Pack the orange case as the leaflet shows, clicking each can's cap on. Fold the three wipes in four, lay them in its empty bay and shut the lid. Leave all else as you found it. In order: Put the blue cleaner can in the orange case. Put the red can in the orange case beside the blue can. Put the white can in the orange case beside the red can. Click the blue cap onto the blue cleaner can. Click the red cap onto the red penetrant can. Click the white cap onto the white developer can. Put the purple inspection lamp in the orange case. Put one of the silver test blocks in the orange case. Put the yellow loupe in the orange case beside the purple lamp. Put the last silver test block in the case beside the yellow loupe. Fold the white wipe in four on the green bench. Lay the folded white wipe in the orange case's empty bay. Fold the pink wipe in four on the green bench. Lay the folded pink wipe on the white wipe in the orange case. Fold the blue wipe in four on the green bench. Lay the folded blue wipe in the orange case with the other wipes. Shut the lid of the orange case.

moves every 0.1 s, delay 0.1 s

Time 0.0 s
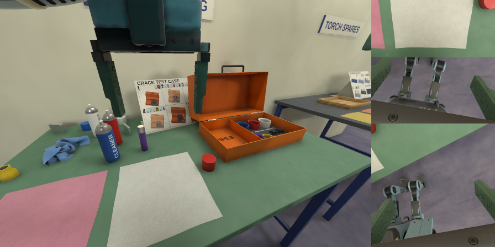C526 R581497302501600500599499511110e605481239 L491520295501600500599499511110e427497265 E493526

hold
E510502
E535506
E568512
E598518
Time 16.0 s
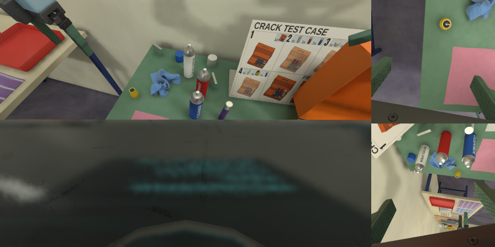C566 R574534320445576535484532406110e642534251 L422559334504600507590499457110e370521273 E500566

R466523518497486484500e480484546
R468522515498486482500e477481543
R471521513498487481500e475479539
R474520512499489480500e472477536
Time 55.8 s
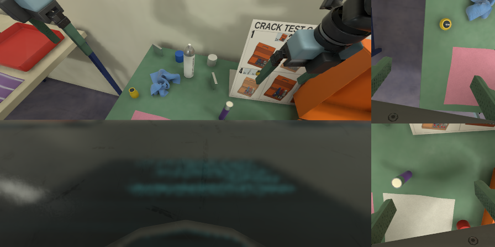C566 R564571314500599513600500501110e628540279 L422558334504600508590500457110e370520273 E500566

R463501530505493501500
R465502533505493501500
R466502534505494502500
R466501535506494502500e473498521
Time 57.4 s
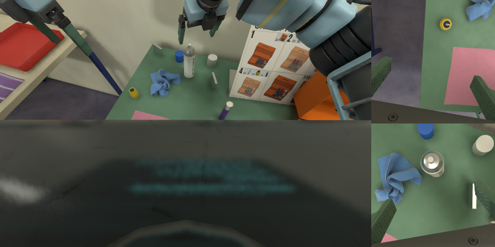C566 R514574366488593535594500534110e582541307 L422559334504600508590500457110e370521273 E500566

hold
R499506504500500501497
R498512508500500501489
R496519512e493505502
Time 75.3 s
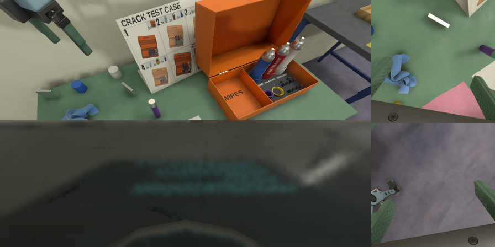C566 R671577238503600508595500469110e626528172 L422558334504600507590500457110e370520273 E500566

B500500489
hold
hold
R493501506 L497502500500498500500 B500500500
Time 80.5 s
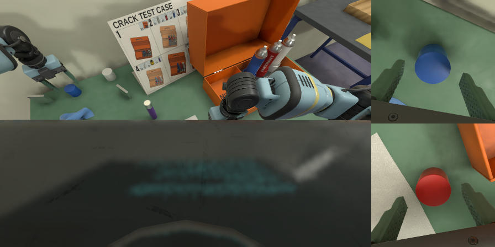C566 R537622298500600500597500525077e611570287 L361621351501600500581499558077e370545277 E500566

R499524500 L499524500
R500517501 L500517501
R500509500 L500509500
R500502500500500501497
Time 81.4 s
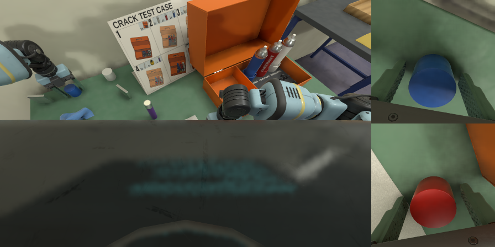C566 R537630298500600500597500525074e611573285 L360629351500600500581500559074e372549279 E500566

R500500500500500500460 L500500500500500500460
R500500500500500500460 L500500500500500500460
R500500500500500500490 L500500500500500500460
R500501500500500500490 L500500500500500500490
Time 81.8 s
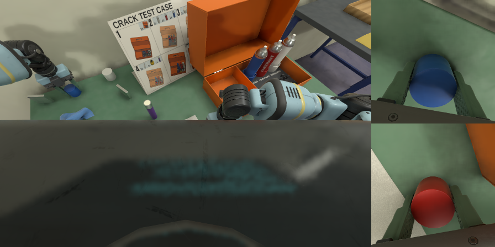C566 R537630298500600500597500525047e611573285 L360629351500600500581500559048e372549279 E500566

R500501500500500500490 L500500500500500500490
R500501500500500500490 L500500500500500500490
L500500500500500500490
L500500500500500500490
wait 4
R500497500 L500493500
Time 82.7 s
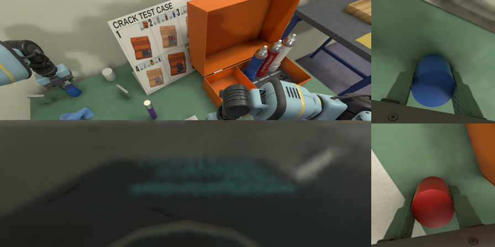C566 R537630298500600500597500525046e611573285 L360629351500600500581500559046e372549279 E500566

R500493500 L501485500
R500489500 L501476499
R501486499500501499500 L502471497
R501484500 L505467496
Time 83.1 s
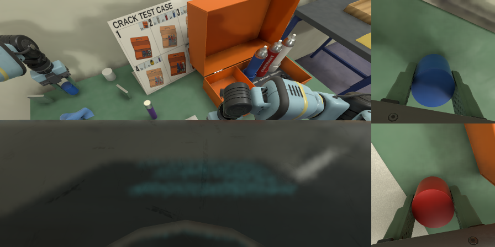C566 R536627298500600500597500525046e611571286 L361621350500600500581500559046e370544276 E500566

R500484500 L509468495
R500484500 L518470491e491484487
R500484500 L525472486500501499500e490483485
R501484499 L530473483499502499500e490489482
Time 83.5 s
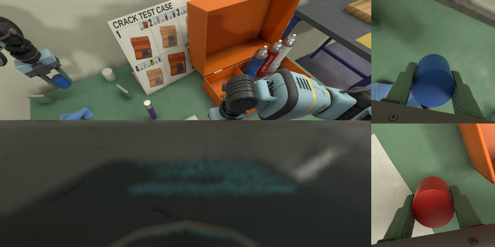C566 R536620298500600500597500524046e611569287 L365609348500600500581500559046e367539272 E500566

R500484500 L533473482499502500500e492491485
R500485501 L534474482499502500500
R500484502 L534472483500502499500
R501485503500499500500 L534475482500502499500
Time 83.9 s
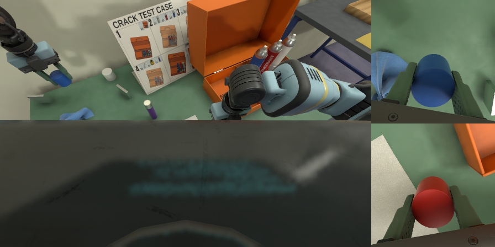C566 R536612298500600500597500524046e611565289 L380596339499600500583500556046e362534264 E500566

R500483506500498500500 L536475483500502499500
R501483509500497499500 L538480484499502500500
R501483510500497499500 L540485485499502500500
R500484510500497500500 L542489486499502499500
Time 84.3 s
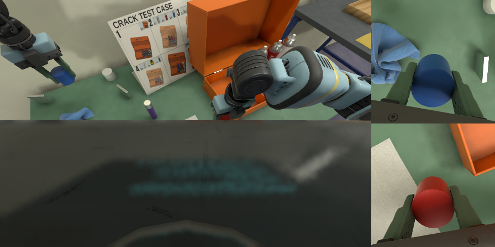C566 R537605301500600500596500527046e611561291 L396586332499600500585500553046e362532263 E500566

R500484511500497500500 L544491486500502499500e505491508
R500484511500497500500 L545493486
R501483511500497500500 L544493487500502500500
R501484511500497500500e500482505 L544494486
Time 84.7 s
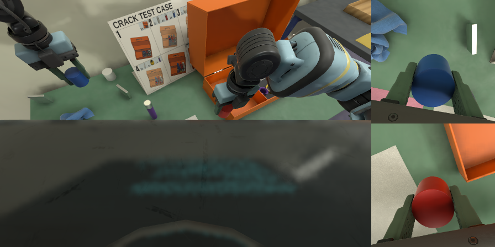C566 R537599306500600500595500531046e610558293 L412583326500600501586500551046e364529266 E500566

R501483511500497499500e500475505 L544493487
R501483510500497499500e499480504 L544493487500502499500
R500483510500497500500e498487503 L545492487
R500485510500497500500e498490503 L544494486500502500500
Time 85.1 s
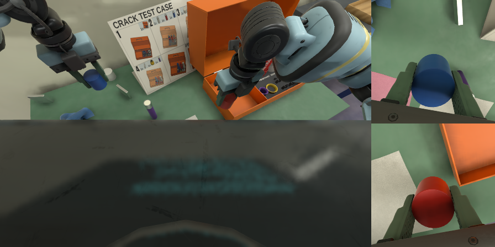C566 R537591311500600500593500536046e609549295 L434580319500600500587500549046e372525276 E500566

R500483511500496500500e499484503 L544492486
R501483511500496500500e499480502 L544493487500501499500
R501483511500497500500e499483502 L544493487500502499500
R500483510501497500500 L544492486e532485523
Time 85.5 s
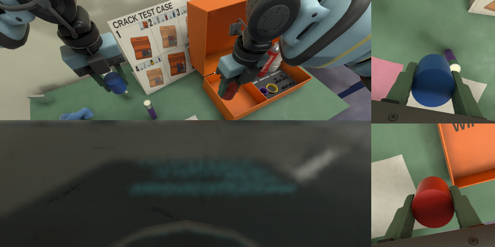C566 R537583316500600499591500540046e609541296 L453576313500600500588500547046e382520287 E500566

R500485510500497500500 L543494487499502500500e533486522
R500486508500498500500 L535494490
R500491506e498489500 L525496492
R500496503500499499500 L513499496
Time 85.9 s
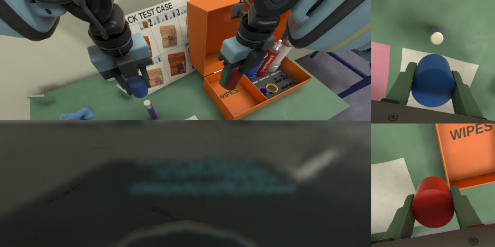C566 R537577319500600500590500544046e607538296 L469573308500600500589501545046e394515294 E500566

R500498501
hold
L499499500
hold
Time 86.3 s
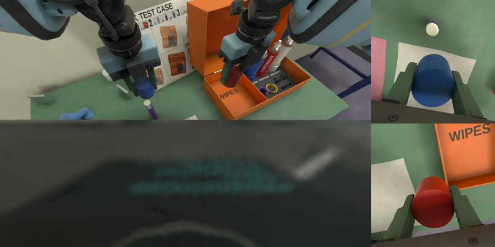C566 R537576320501600500590500544046e607537297 L472574307500600500589500545046e395515295 E500566

B501498500
B502496500
B503492500
B505489499
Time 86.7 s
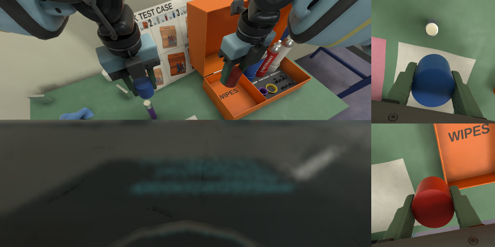C566 R538576320501600500590500544046e608537297 L472573307500600500589500545046e396515295 E500566

B507486499
B508483500
B509480500
B510477500
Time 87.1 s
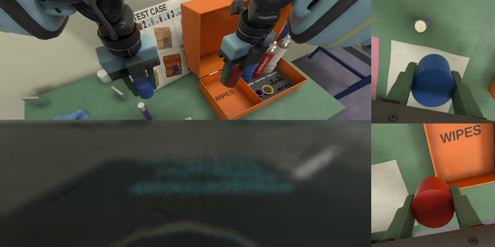C566 R538576320501600500590500544046e609537297 L472573307500600500589500545046e397515295 E500566

L501500500 B511474500
B512472500
B513470499
B515468499
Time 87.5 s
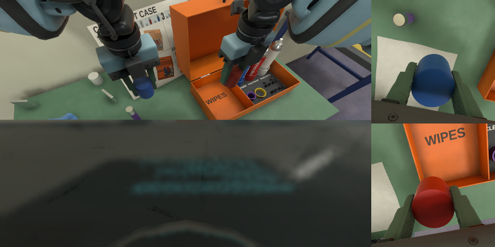C566 R537576320501600500590500544046e609537297 L472573307500600500589500545046e397515296 E500566

B516466500
B516465500
B516464499
B516462499
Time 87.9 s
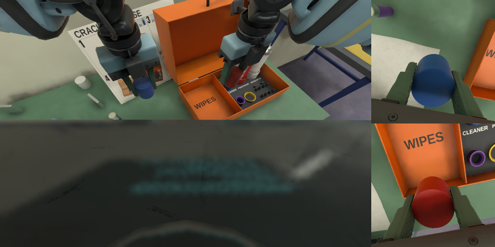C566 R537576320501600500590500544046e609537297 L472574307500600500589500545046e397515295 E500566

B517461500
B518461500
B518461499
B518460499
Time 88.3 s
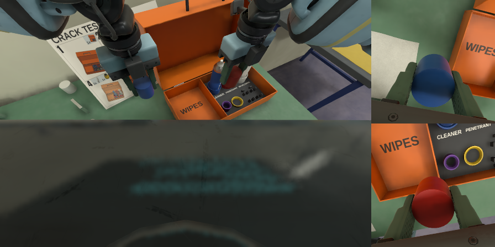C566 R537576320500600500590500544046e609537298 L471573307500600500589500545046e397515296 E500566

B518461500
B517461500
B517462499
B516463499
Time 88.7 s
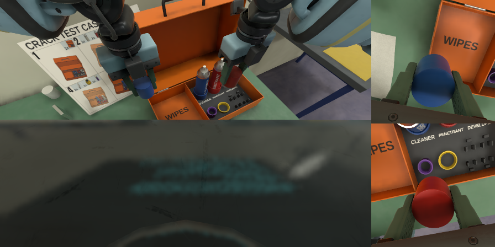C566 R537576320500600500590500544046e609537297 L472573307500600500589500545046e397515296 E500566

B516464500
B515466500
B515468500
B514470499
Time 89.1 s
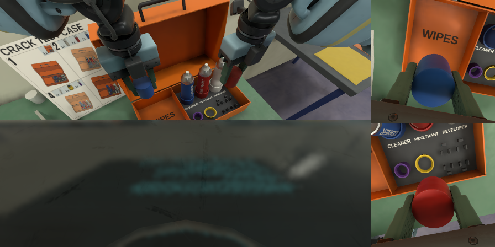C566 R537576320500600500590500544046e609537297 L471573307500600500589500545046e397515295 E500566

B513472499
B511474500
B510477500
B509479500
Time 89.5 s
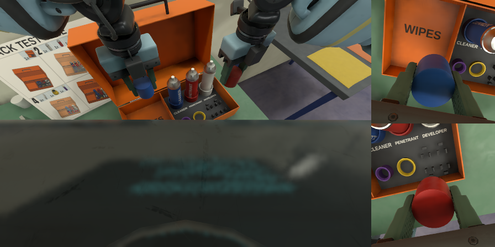C566 R537576320500600500590500544046e608537297 L471573307500600500589500545046e396515295 E500566

B508482500
B507485500
B505489500
B504492500
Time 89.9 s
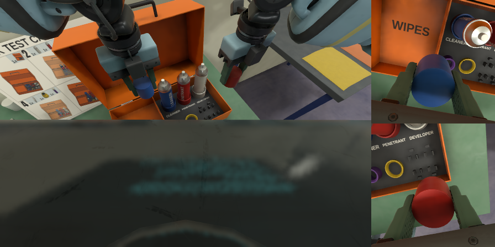C566 R537576320500600500590500544046e607537297 L471573307500600500589500545046e395515295 E500566

B502495500
hold
hold
hold
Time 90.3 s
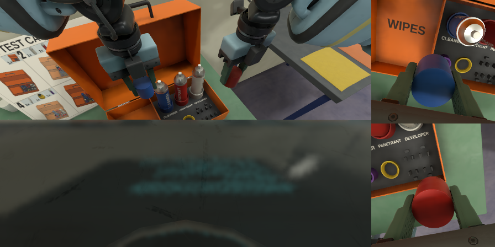C566 R537576320500600500590500544046e607537297 L471573307500600500589500545046e395515295 E500566

hold
hold
hold
R500500500500500500507 L502502505500500500507
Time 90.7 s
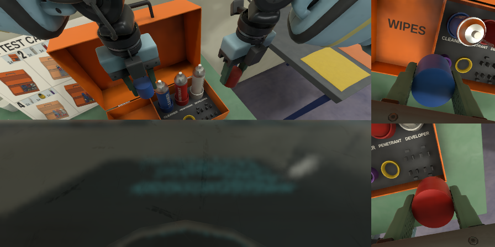C566 R537576320501600500590500544046e607537297 L471573307500600500589500545046e395515295 E500566

L503504512
L505506519
R500500500500500500507 L507507523500500500507
L509507525501500500507
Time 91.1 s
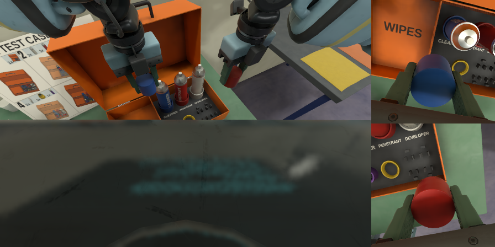C566 R537576320501600500590500544048e607537297 L473575313500600499589500545048e399517297 E500566

R500500500500500500507 L508508525
L508509524501500500507
L507511522
L505511516
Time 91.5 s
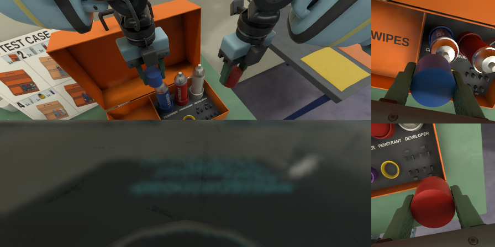C566 R537576320501600500590500544049e607537297 L477579324500600500589500545048e404520301 E500566

L503510509e506502503
L501506504
hold
L500501500500500500507
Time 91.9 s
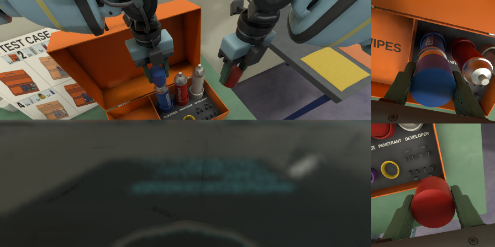C566 R537576320501600500590500544049e607537297 L478583328500600500589500545049e405521302 E500566

hold
L500500500500500500507
hold
hold
L500502500500500500507
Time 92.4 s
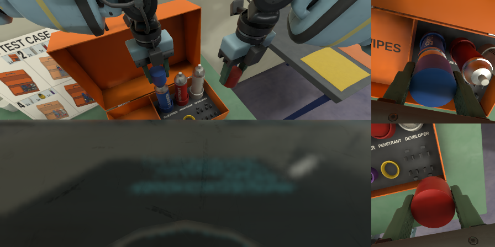C566 R537577320501600500590500544049e607537297 L478583328500600500589500545050e405521302 E500566

L500505500
L500508499
L499510499
L499511499
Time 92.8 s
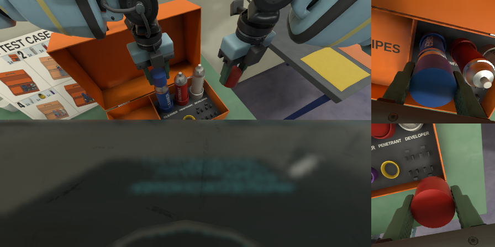C566 R537577320501600500590500544049e607537297 L478586327500600500589500545051e405523302 E500566

L500511499
L500511500500499500500
L500510500
L500508500
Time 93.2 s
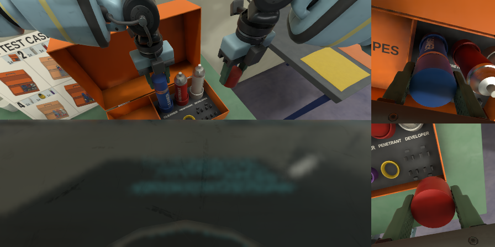C566 R537577320501600500590500544049e607537297 L478590327500600500589500546051e405525303 E500566

L500506500
hold
hold
L499505500499500500492
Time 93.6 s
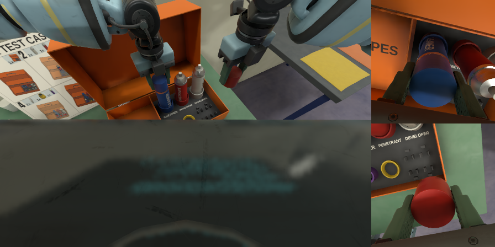C566 R537577320501600500590500544049e607537297 L478591327500600500589500546051e405525303 E500566

hold
L500505500
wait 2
L499507500
L499508500
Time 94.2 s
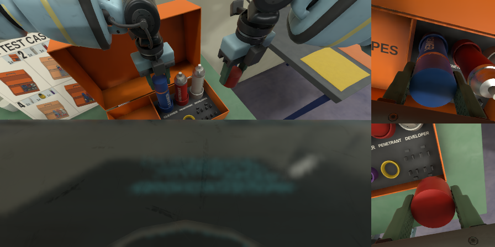C566 R537577320501600500590500544049e607537297 L478591327500600500589500546050e405526303 E500566

hold
hold
L500509500
L500510500
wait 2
L499507500
L499504500
